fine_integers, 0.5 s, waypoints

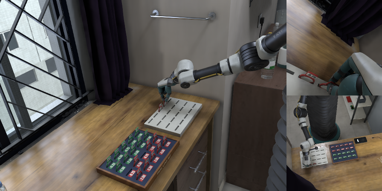R 377 -688 810, 5 -5 -100, 68 -73 7, 0, tips 15 37 124, 17 51 126, 6 44 72, -10 40 64, -21 39 58. Base. Camera 620 498 1531, -10 -86 -50, -98 16 -9
37660,-68812,81049,28605,11273,379,0,1501,3696,12428,1659,5133,12559,607,4361,7234,-998,4024,6381,-2100,3918,5775,0,0,0

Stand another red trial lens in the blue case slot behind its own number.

39363,-65740,86829,28612,11280,388,0,1575,4225,12256,1744,4474,12382,608,4364,6716,-992,4065,5959,-2097,3919,5500,11,20,0
